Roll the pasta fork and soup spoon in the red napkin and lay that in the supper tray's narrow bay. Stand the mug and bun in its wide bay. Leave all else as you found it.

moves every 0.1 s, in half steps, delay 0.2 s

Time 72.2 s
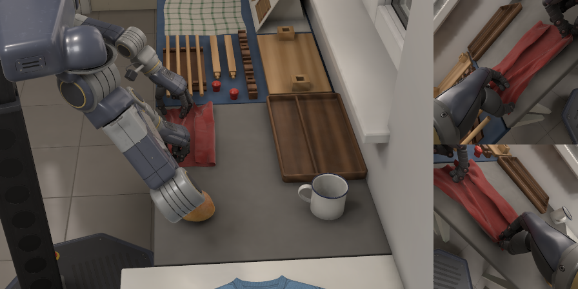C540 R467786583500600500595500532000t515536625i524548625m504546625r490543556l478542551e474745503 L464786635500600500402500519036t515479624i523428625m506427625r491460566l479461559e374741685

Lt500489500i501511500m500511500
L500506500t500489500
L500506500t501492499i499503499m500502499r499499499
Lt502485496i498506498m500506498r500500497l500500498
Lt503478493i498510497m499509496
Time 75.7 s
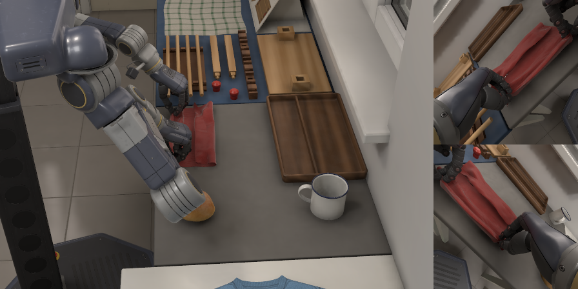C540 R468784583500600500595500532000t515536625i524548625m504546625r490543556l478542551e474745503 L464784635500600500402500519000t516459623i524446625m506449623r490457556l478458551e375741686

R506488499 L508486499
R502494498 L504492498
R500498500
hold
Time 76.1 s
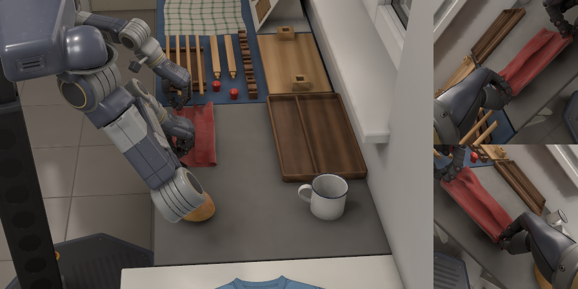C540 R470780583500600500595500532000t515536625i524548625m504546625r490543556l478542551e474745503 L467780635500600500402500519000t516459623i524446625m506449623r490457556l478458551e379742686

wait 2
R500498498 L500498500
R506492499499500508500 L508494503501500508500
R516486498500500516500 L520490504500500516500
R534482498499498526500 L538488505499500528500
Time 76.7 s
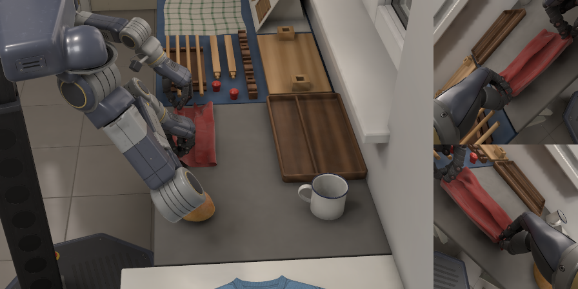C540 R471779583499600500595501532000t515536625i524548625m504546625r490543556l478542551e474745503 L467779635499600500402499519000t516459623i524446625m506449623r490457556l478458551e379742686

R550482500498498534500 L554486504498500536500
R562490501498500536500 L566492504498500536500
R566500502498500534500e514488500 L570500504498500532500
R562510503501500528500e518486502 L566510504499500528500
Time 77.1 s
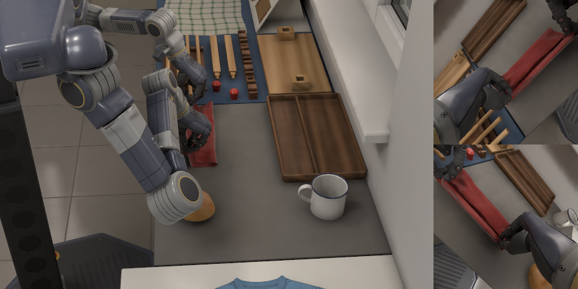C540 R479776583478598498592521532000t515536625i524548625m504546625r490543556l478542551e473744501 L476776636477597498404478520000t516459623i524446625m506449623r490457556l478458551e399741688

R556518503501500524500 L560518503499500522500
R548524502500500518500 L550522502500500518500
R538524503498500514500 L540522503498500514500
R526520501499500510500 L528520503499500508500
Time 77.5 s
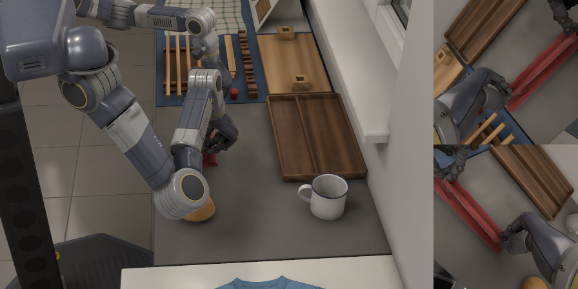C540 R492778584458591498586541532000t515536625i524548625m504546625r490543556l478542551e476742501 L489779637457590497411459520000t516459623i524446625m506449623r490457556l478458551e422735687

R514512500499500506500 L516514502500500504500
R506506499 L506506501
hold
hold
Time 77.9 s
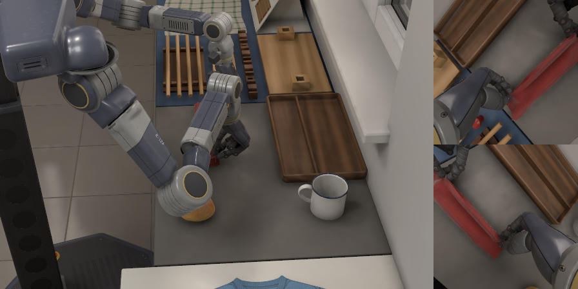C540 R497782584452587497582547532000t515536625i524548625m504546625r490543556l478542551e477742503 L495783637451587497414453521000t516459623i524446625m506449623r490457556l478458551e430734683

hold
hold
R500500500 L500500500
R504500500 L504500500
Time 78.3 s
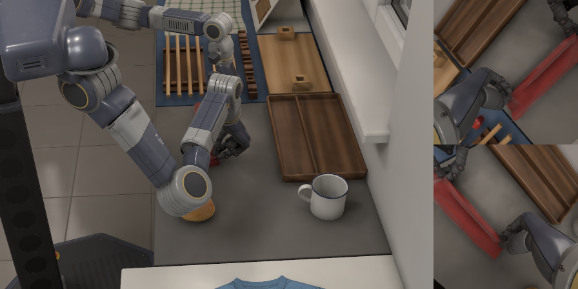C540 R497782584452588497583547532000t515536625i524548625m504546625r490543556l478542551e477742503 L495783637452587497414453520000t516459623i524446625m506449623r490457556l478458551e430734683

R508502499 L508502501
R508504499 L508504501
R506502501 L506504501
R504502500 L504502500t501483493
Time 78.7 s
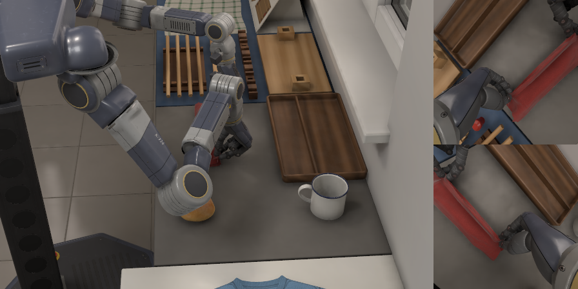C540 R499783584452588497583547532000t515536625i524548625m504546625r490543556l478542551e478742504 L497784637452587497414453520000t516459623i524446625m506449623r490457556l478458551e431733682

Rt502518493i498496498m501497497r500499502l500499501 Lt501489496i498505498m500501499r500501502l500501501
Rt501504497i500508501m502508499r500499504l501499503 Lt499502500i499496500m500493501r500502506l501502505
Rt500495499i501515501m501513499r500496507l501498507 Lt499511501i500490500m500487502r500501506l500501506
Rt500492500i501515501m501516501r500498508l500499505 Lt499513501i500490500m500487502r500502508l501502507
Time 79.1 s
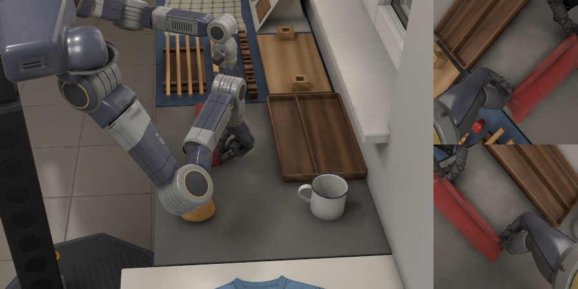C540 R500783584452588497583547532000t515536625i524549625m505547625r490543557l478541551e478742504 L497784637452587497414453520000t516459623i524446625m506449623r490458557l478459551e431733682

Ri500513499m501514501l500499503 Lr500501505
Rt500496500i500506499m501507501l500500502 Lm500498501r500501503
Lr500500501l500500501
Ri500499500r500500501 Lm500501500r500500501
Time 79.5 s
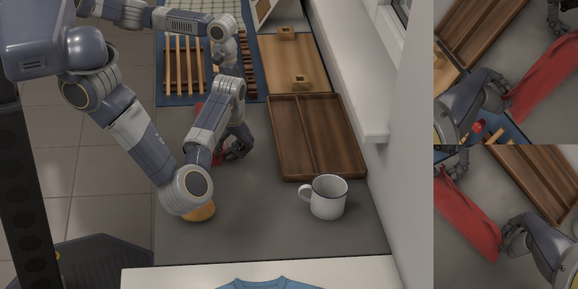C540 R500783584452588497583547532020t515529625i524564626m506564625r490540565l478539557e478742504 L497784637452587497414453520020t515470624i524436625m506435625r490460565l479461559e431733682

R500498500l500500502 Li500501500
hold
hold
Rl501500500
hold
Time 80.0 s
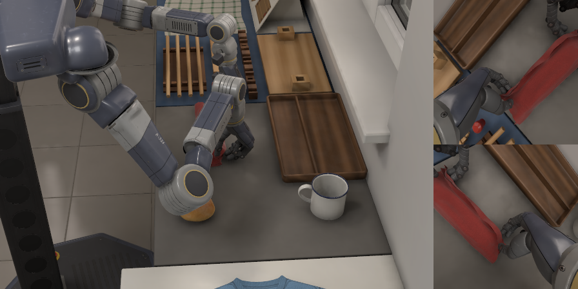C540 R500783584452588497583547532020t515529624i524564626m507565625r490540566l479539560e478742504 L497784637452587497414453520020t515471624i524436625m506436625r490460566l479461560e431733682

hold
R500490500 L502490500
R502482500 L504480500e512484503
R504472498500500496500 L506470501500500498500
R502466498501500492500t500495500i500505499m500504500 L502462502501500494500t500505501i500494501m500494500
R490472497502500484500t500487500i500513499m500513500e503490490 L490468501502500484500t500513501i500486501m500486500
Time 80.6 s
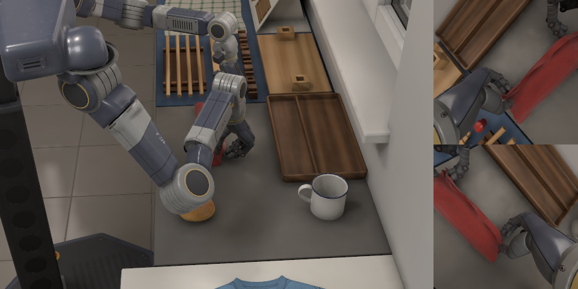C540 R500782584452588497583546532020t515529624i524564626m507565625r490540566l479539559e479741504 L498782637452588497414453520020t515471624i524436625m506436625r490460566l479461560e432732683

R477482493501500474500t500479500i500520500m500519500 L476478501503500474500t500521500i500479500m500479500
R465490492502500464500t500476500i500523500m500521500 L462490499502500466500t500523500i500477500m500479500
R459498493503500460500t500483500m500516500 L454498499503500460500m500484500
R459500493503500460500 L454500499503500458500e397544506
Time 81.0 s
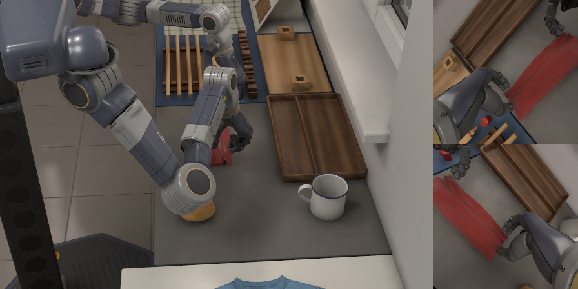C540 R498776583466594498589532532051t515514624i524580625m507580625r490540566l479539559e477740500 L496776638465594498408466520052t515486625i524419626m506419626r490460566l479461560e422734687

R463500494502502464500i500503500 L458500499503500462500e400538496
R472502495501502472500 L468502498501500472500
R482502496500500482500 L480500498500500482500
R492500497 L490500497
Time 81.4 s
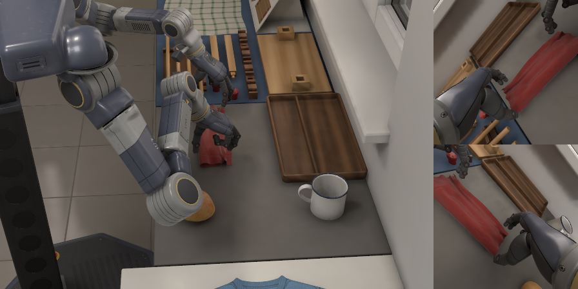C540 R492776582492600500594508532076t515501624i524592625m507592625r490540566l479539559e472743497 L489776638491600500402492519076t515499625i524408626m506408626r490460566l479461560e405742687

R498500498500500498500 L496500498500500498500
hold
hold
hold
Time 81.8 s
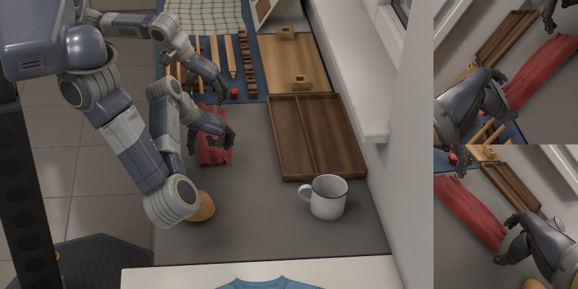C540 R490777582500600500595500532076t515501624i524593625m507592625r490540566l479539559e471743496 L486776637500600500402500519076t515499625i524408626m506407626r490460566l479461560e398744685

hold
R498508500t500501500i500499500m499499500 L498508502t500499500m500501500
R498520500500498500500 L498520504t500493500i500502500m500504499r500500499l500500499
R498530502 L498530504t500499500i500499500m500501500r500500499l501500500
R500536502 L498536504t500492500i500504500m500504500r500500498l500500499
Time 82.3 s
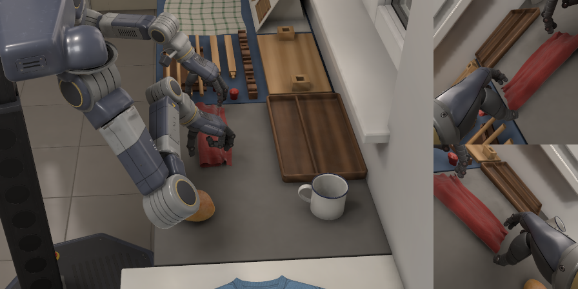C540 R490779582500600500595500532075t515502624i524592625m506592625r490540566l479539559e471743496 L486778638500600500402500519074t515497625i524408626m506409625r490460566l478461559e397745685

R500530500 L498530504t500503499i500500499m500499500r500500501l500500501
R498520500 L498520502t500503500r500500501
hold
L498502500t500502500i500499500
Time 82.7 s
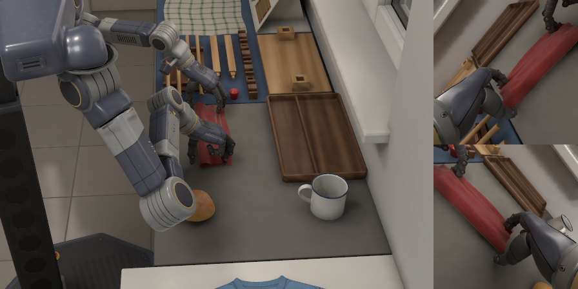C540 R490785582500600500595500533075t515502624i524592625m506591625r490540566l479539559e469743495 L486784639500600500402500519069t515494624i524410625m506410625r490460565l478461559e394747683

hold
Rt500509500i500491500m500492500 Lt500493500i500511501m500509501
Rt500513500i500487500m500488500 Lt500489500i500514500m500512500
Rt500512500i500487500m500488500 Lt500489500i500513500m500512500
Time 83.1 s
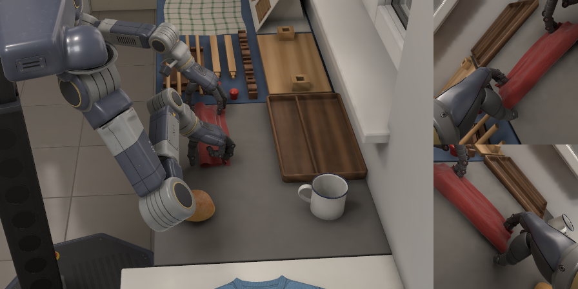C540 R490785582500600500595500533074t515502624i524591625m506591625r490540566l479539559e469743495 L486785639500600500402500519074t515498624i524408625m506409625r490460566l478461560e394747683

R498500498t500511500i500488500m500488500 Lt500490500i500512500m500512500
Rt500510500i500488500m500488500e506494499 Lt500490500i500512500m500512500
Rt500509500i500488500m500488500 Lt500491500i500512500m500512500
Rt500509500i500488500m500488500 Lt500490500i500512500m500513500
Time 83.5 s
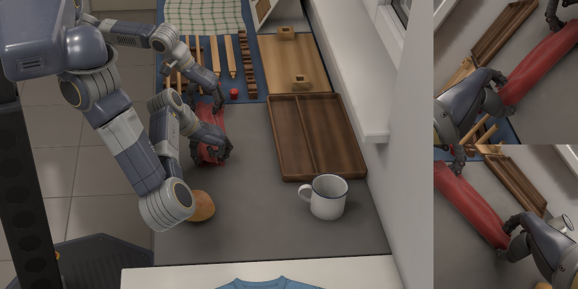C540 R490785582500600500595500533040t515518624i524573625m506574625r490540566l479539559e469743495 L486785639500600500402500519041t515483625i524427626m506427626r490460566l478461560e394747683

Rt500510500i500495500m500495500 Lt500489500i500505500m500505500
Rt500510500i500494500m500495500 Lt500489500i500505500m500505500
Rt500502499i499497499m500497499 Lt500494499i499505499m500504499r500500499l501500499
Rt501508497i499492498m500492498r500500497l500500498 Lt501489496i499510498m500509497r500500497l501500497
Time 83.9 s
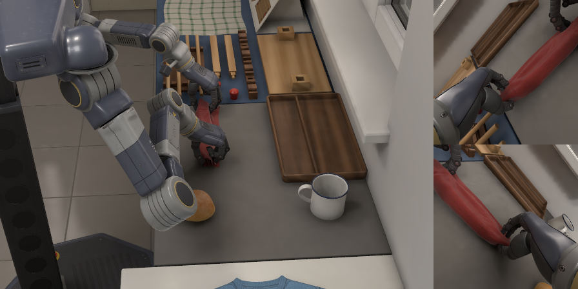C540 R490785582500600500595500533021t515528624i524564626m506564625r490540566l479539559e470743495 L486785639500600500402500519021t515473625i524437626m506437626r490460566l478461560e394747683

Rt501515495i498489497m500489496 Lt501485494i498512497m499512496
Rt501516495i499490497r500500497l500500497 Lt501486495r500500497l501500497
Rt501510497r500500497 Li499506498r500500497l501500497
R498496500t500506498i499495499m500497499r500500497l501501498 L498496500t501491497i499506498m500505498
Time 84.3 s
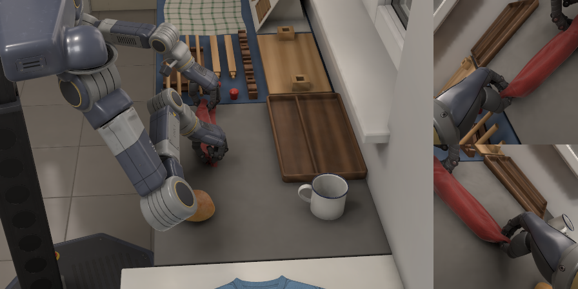C540 R490785582500600500595500533002t516539622i523555624m506555623r490540564l479539558e470743495 L486785639500600500402500519000t516461622i523446624m506447623r490460563l479461557e394747683

R498494500t500501500i500498500m500500501r500500497l501501498 L498492502t501490497i499507498r500500497l500500498
R498486498t500499500r500500497l501501498 L498486502m500506498r500500497l500500498
R498476496t500501500i500497499m500499500l500500498 L500476502t501489497i499507498l500500498
R498468496t500502500m500498500r500501497l500500498 L500468500t501488496i499508497m500507497r500499498l500499498
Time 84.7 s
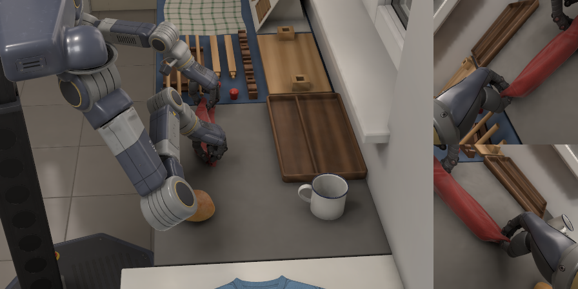C540 R490784582500600500595500533001t516538622i523555624m506554623r490540561l479540555e470743495 L486784639500600500402500519000t516462622i523446625m506447623r490460560l479461554e394747683

R498462498t500503500i499497500l500500498 L498462502m500507497r500499498
R500464498i499497500m500498500 L498464502t500487495i498509497l500499499
R498472498t500505499i499496499m500497499r499501499l500501498 L498472500r499499499l500499499
R498484498t500506498i499495498r499501499 L498482500m499507497
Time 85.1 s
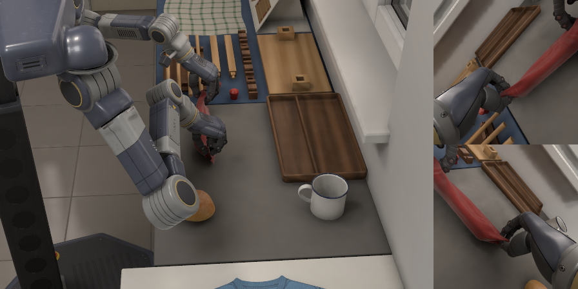C540 R490777582500600500594500533001t516538623i523554625m506554624r491541558l479541552e471742495 L486777639500600500402500519000t517462623i524447625m506448624r490459557l479460552e396745685

Rm500497499 Lm499508497r500499499l500499499
Rt500507498i499495498r500501499 Lt500486495r500498499l500499499
R498498498r500502499 Li498509496
Ri499494499m499497499 Lt500485495
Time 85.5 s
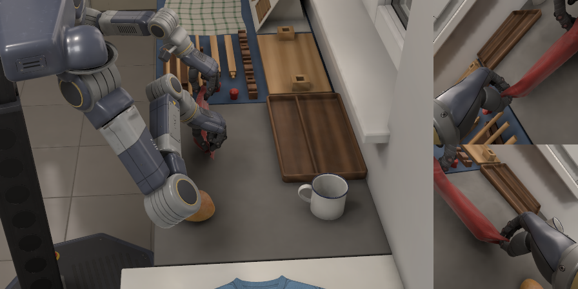C540 R490775581500600500595500533000t516538623i523554625m506552624r490542556l478541551e472742496 L486774639500600500402500519000t517462623i523447625m506449624r490459557l478459551e397744686

Rt500508497i499494498
Ri499493498m500496498 Li498509497m499508496
Rt500509497m500496498 Li498510497
hold
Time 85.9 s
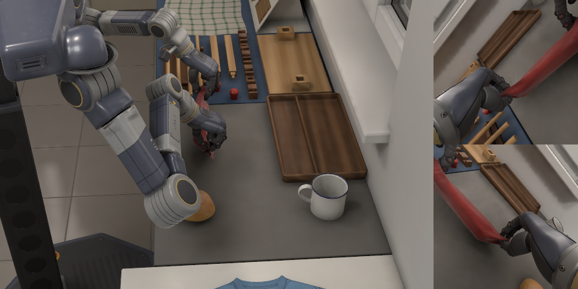C540 R490774581500600500595500533000t516538623i524553625m506552624r490543556l478542551e472742496 L486774639500600500402500519000t517462623i524447625m506449625r490457556l478458551e397744686

Rt500510497i498493497 Lt500484494
Rm500496498 Li497510496m500508496
Ri498492497
R500498500t500511496m500495498 L500498500
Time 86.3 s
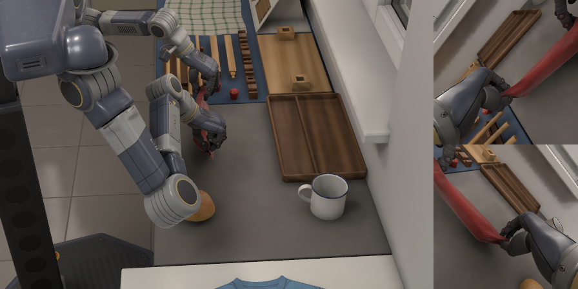C540 R490774581500600500595500533000t516538623i524553625m506551624r490543556l478542551e472742496 L486774639500600500402500519000t517462623i524448626m506449625r490457556l478458551e397744686

R510498497 L510498499
R525496495t500512496i498491497 L523496497e530492506
R545492491t500513495m499494497 L545492493e552486506
R564490487t501515494i498490496m499493497 L564490489e570482500
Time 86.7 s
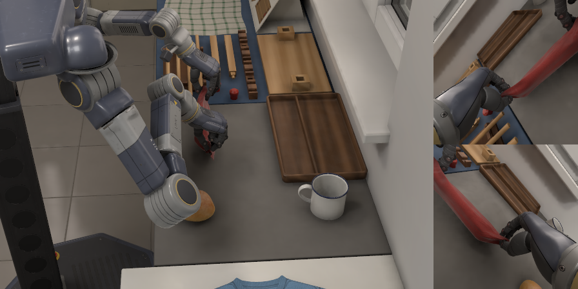C540 R492774581500600500595500533000t516538623i524553625m507551624r490543556l478542551e472742496 L488774639500600500402500519000t517463623i523448626m507449625r490457556l478458551e398744686

R576488487t501516494i498490496 L576490487e579480497
R580488485 L580488487e581476494
R580488485500502500500i497490496 L582488488e578472489
R582486486 L580488487
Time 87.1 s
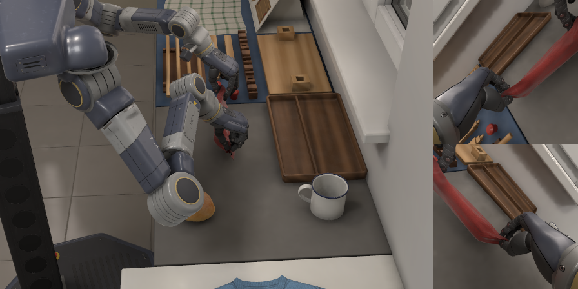C540 R506772579500600500595500533000t517538623i524552626m506550624r490543556l478542551e474738493 L502772637499600500402499519000t517463623i523448626m507449625r490457556l478458551e412740686

R580488487m499493497e520474498 L578488489500502498500
R578492491500500498500e524476503 L577492493
R575496497e525480509 L575496499
R572498501i498489496e524484515 L572498503
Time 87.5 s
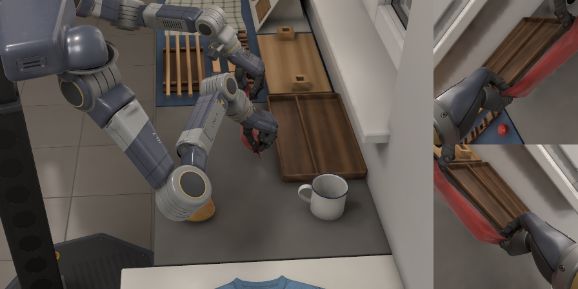C540 R524770576499600500595501532000t517538623i524553626m506550624r490543556l478542551e477733493 L520770634499600500402499520000t517463623i523448626m507449625r490457556l478458551e429734683

R570500502e524484517 L570502504
R564504502t500517494e522486519 L564506506
R552514502t500517494 L552514506
R540522503 L538522505
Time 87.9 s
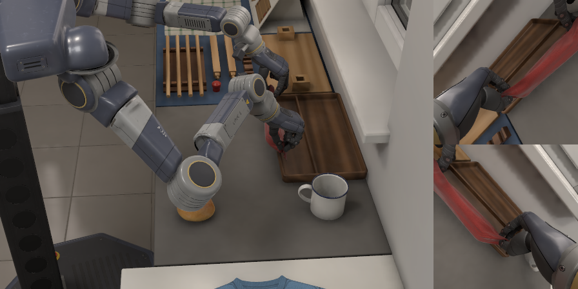C540 R542771577499600500595500532000t517538624i525552626m506549624r490543556l478542551e484728496 L538771634499600500402499520000t517463623i523448626m507449625r490457556l478458551e443727676

R524530503i496489496 L524530505
R512534501t500517493m499493496 L512534503
R506534501 L506534501
R506530501t500518493 L504530500
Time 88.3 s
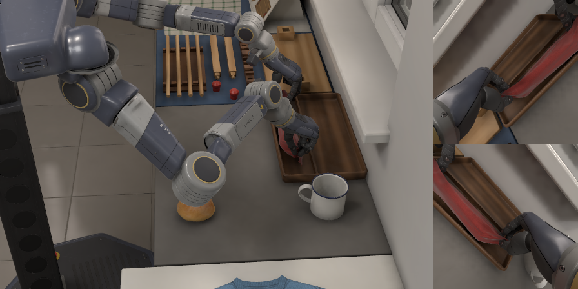C540 R548777577500600500595500532000t517538624i524552626m506549624r490543556l478542551e485730499 L544777635500600500402500520000t517463623i523448626m507449625r490457556l478458551e447728672

R504522500 L502522500
R502514500 L502514500
R500506500t500512496i498493497m501499499r500499502l500500501 L500506502t500488496i499506497m499504497r500501502l500501501
Rt499501499i499504499m501508501r500496504l501498505 Lt499499499i500495499m499495499r500503503l501501503
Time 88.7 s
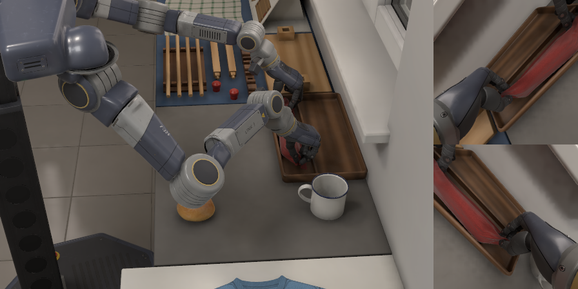C540 R549782577500600500595500532000t517539624i524552626m505548624r490543556l478542551e484732500 L546782635500600500402500520000t517463623i523448626m507449625r490457556l478458551e447729669

Rt498492500i500511500m501515501r500498508 Lt498507501i500491500m499488501r500502508l500501505
Rt498490500i499510499m501515501r500499505l501498507 Lt498509501i500488500m500487501r500501505l501501505
Rt499490501i500510500m501511501r500500503 Lt498509501r500500504l500501503
Rt500495501i500504500r500500502 Lt499504500m500496500r500500502l500500502
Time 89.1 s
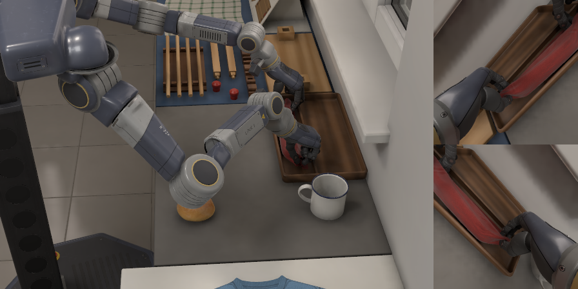C540 R550783577500600500595500532012t515533624i524561626m506559624r490541562l479539556e484732500 L546783635500600500402500520013t515467624i524440625m506439625r490460562l478460555e447729669

Rt500499500m500504501r500500502 L498500500t500501500i500499500r500500502l500500502
Rr500500502l500500501 Lr500500502
Rt500501500m500503501r500500502 Lr500500502
L498500500l500500501
Rm500504502
hold
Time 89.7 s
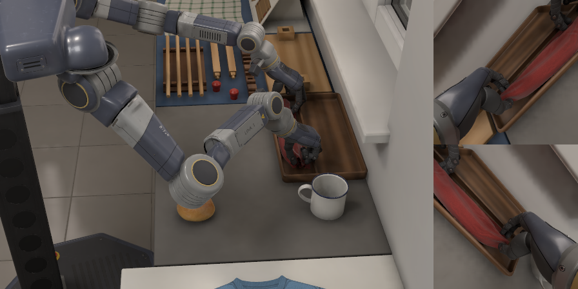C540 R549783577500600500595500532020t515529624i524565626m506563625r490540566l479539560e484732500 L545783635500600500402500520020t515471624i524436625m506436625r490460566l478460559e447729669

Ll501501501
R498490500e508490499 L498494500
R498478500 L498484500
R500460498500496498500m500501500 L498470500
R499446494500492498500t500496500i500503500m500501499 L498460500t500504500i500496500m500496500e507478509
R502444482497478494500t500488500i500511500m500509499 L493456505t500512500i500488500m500488500
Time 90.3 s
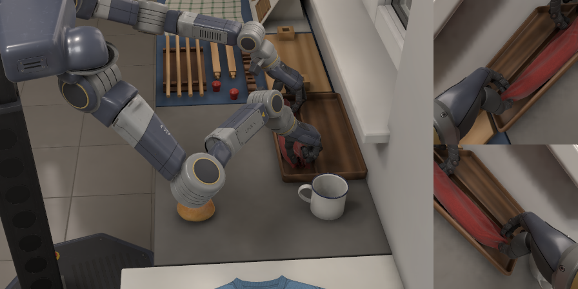C540 R549781577500600500595500532021t515530624i524565626m506567626r490540566l479539560e485731500 L545781635500600500402500520021t515471624i524436625m506435625r490460566l479461560e447729670

R505450472495462487500t500480500i500519500m500518499 L487458510t500514500i500486500m500486500
R509458461494448483500t500475500i500524500m500524500e482466448 L474464519500498500500
R510466453492440481500t500474500i500526500m500525500e477462443 L462470530500496500500
R510474449492436481500t500476498i500520499m500523499 L455476537500496500500
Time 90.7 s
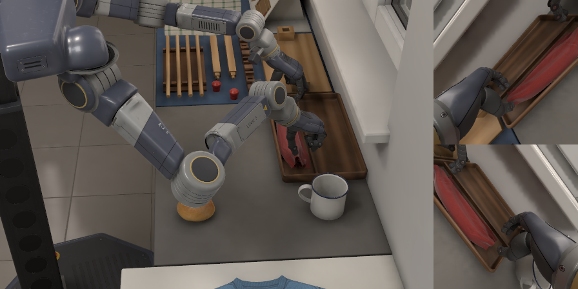C540 R551769574506600499588496547041t515519624i524575626m506575625r490540566l479539560e484726494 L544773636500600500402500520040t515480624i524426625m506425625r490460566l479461560e447726673

R510482451492436481500t500486498m500515499 L451478540500496502500
R510488451494438479500t500493498i500506498e479482469 L451478540500496502500
R510494453494440479500m500502500e482494480 L453478541
R510498451492440479500t500499500 L451480540500498500500
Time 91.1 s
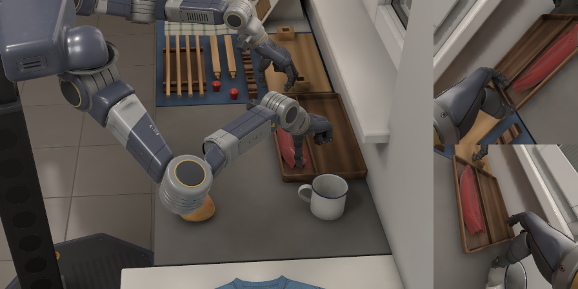C540 R554763562523597500551488585096t515489623i524602625m507606625r490540566l479539560e477718481 L534766644500600500401500517049t515485624i524421625m506421625r490460566l479461560e437727682

R512500451492436479500 L449478542500496500500
R512500449492434479500 L448478544500496500500e454500529
R512500449492434479500 L450476544500496500500
R512500449492436479500 L451478542500496502500
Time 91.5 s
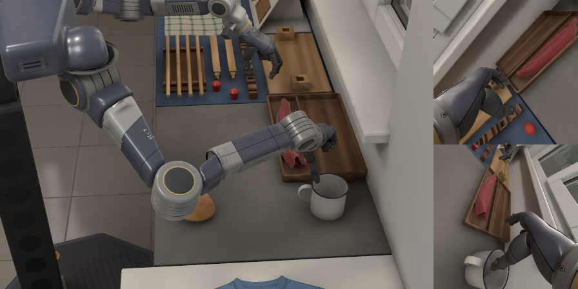C540 R557763552534594507513488598096t515488623i524605624m507606625r490540566l479539560e475720480 L525763652500600501401500514050t515485624i524421625m506421625r490460566l479461560e429729687

R512500453492438481500 L453480541500496502500
R509500461494450483500e532476520 L460482533
R507500473495466487500 L471488523500498500500
R504500484495480493500 L482494512
